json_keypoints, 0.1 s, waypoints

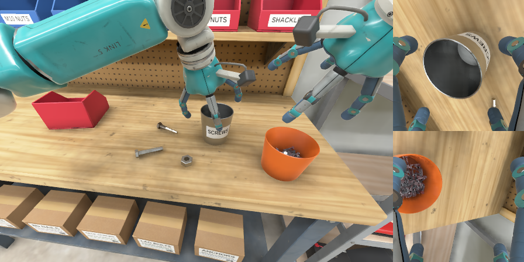R 455 -135 185, 53 15 -83, 75 -53 38, 126, tips 0 -73 123, 73 0 123, 0 73 123, -73 0 123. L 502 34 112, 39 -20 -90, -89 -33 -31, 107, tips 0 60 123, 61 0 124, 0 -60 123, -61 0 124. Camera 162 14 292, 79 13 -60, 17 -99 0
{"right": {"points": [391.4, -152.5, 285.3, 400.2, -95.5, 157.2, 510.2, -173.5, 213.4], "thumb": [0.0, -72.8, 123.1], "index": [72.7, 0.0, 123.2], "middle": [0.0, 73.2, 123.3], "ring": [-72.7, 0.0, 123.0]}, "left": {"points": [455.3, 58.1, 219.8, 445.3, 12.7, 92.2, 558.5, 54.9, 131.6], "thumb": [0.0, 60.3, 123.2], "index": [61.1, 0.0, 123.6], "middle": [0.0, -60.2, 123.3], "ring": [-61.0, 0.0, 123.6]}}

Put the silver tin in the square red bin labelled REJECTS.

{"right": {"points": [392.0, -152.5, 285.2, 400.4, -95.9, 157.1, 510.9, -172.2, 213.3], "thumb": [0.0, -72.9, 123.0], "middle": [0.0, 73.1, 123.4], "ring": [-72.9, 0.0, 123.3]}, "left": {"points": [466.5, 52.0, 189.5, 457.2, 6.5, 62.2, 569.2, 48.6, 101.1], "thumb": [0.0, 61.0, 123.3], "index": [59.6, 0.0, 123.6], "middle": [0.0, -58.5, 123.3], "ring": [-59.6, 0.0, 123.6]}}
